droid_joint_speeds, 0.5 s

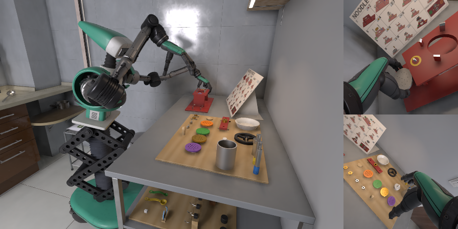R joints 114 60 -51 114 -98 106 -133, 472 -234 327, 5 0 -100, 100 1 5, 96, tips 15 -12 123, 21 106 124, 4 106 125, -13 107 122, -28 104 102. L joints 76 49 -27 53 66 -75 -27, 672 481 70, 0 0 -100, -97 26 0, 65, tips 15 -6 124, 24 -86 125, 6 -86 125, -10 -42 56, -22 -41 51. Torso joints 160. Base. Camera 488 -1084 447, -5 94 -35, 100 5 0

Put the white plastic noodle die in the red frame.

[0.00, 0.00, 0.00, 0.00, 0.00, 0.00, 0.00, 0.00, 0.000, 0.000, 0.000, 0.000, 0.000, 0.000, 0.000, 0.000, 0.000, 0.000, 0.000, 0.000, 0.000, 0.000, 0.000, -0.04, -0.01, 0.01, -0.03, 0.01, 0.05, -0.03, 0.48, 0.000, 0.000, 0.000, 0.000, 0.000, 0.000, 0.000, 0.000, 0.000, 0.000, 0.000, 0.000, 0.000, 0.000, 0.000, 0.000, 0.000, 0.000, 0.000]
